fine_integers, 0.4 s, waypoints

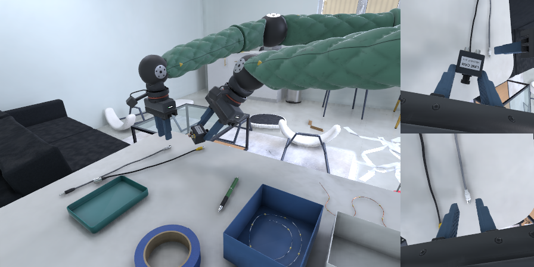R 1027 -320 59, -4 -2 -100, 50 -87 0, 30. L 916 -216 98, 54 -28 -79, 21 -87 45, 39. Camera 1060 379 364, -20 -89 -41, -97 24 -5
102679,-31990,5909,30224,8109,-705,2982,91559,-21633,9802,26114,4689,7109,3904

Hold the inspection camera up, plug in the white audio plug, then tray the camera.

102790,-31983,1497,30280,7985,-743,2982,91554,-21624,9799,26113,4700,7100,2932
